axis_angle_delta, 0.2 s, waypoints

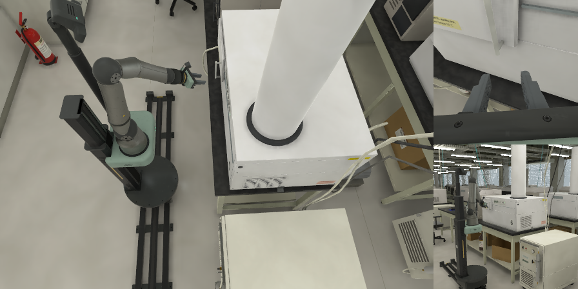R 422 297 1036, 75 35 -56, 43 -90 0, 40. Base. Camera 432 -654 2174, 4 43 -90, 100 -5 2

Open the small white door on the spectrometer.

position: 0.9 1.1 0.1; rotation: -0.27 0.64 -0.72 4.2
base: 0.0 0.0 0.0
